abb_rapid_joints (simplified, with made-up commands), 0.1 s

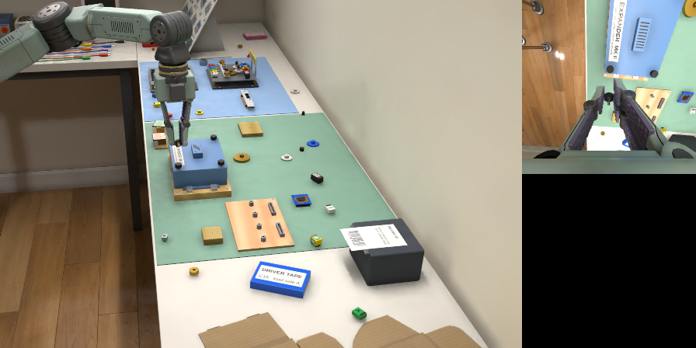R joints -30 113 88 77 66 94 -145, 789 -131 940, 1 -7 -100, 100 10 0, 14. Torso joints 568. Base. Camera 707 -1483 1578, 18 86 -48, 98 -19 2
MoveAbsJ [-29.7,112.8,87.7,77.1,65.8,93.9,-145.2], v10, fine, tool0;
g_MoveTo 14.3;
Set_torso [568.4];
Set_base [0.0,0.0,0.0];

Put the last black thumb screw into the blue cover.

MoveAbsJ [-29.5,112.7,87.8,76.8,65.8,93.9,-145.0], v300, fine, tool0;
g_MoveTo 9.3;
Set_base [-39.2,21.4,-0.1];
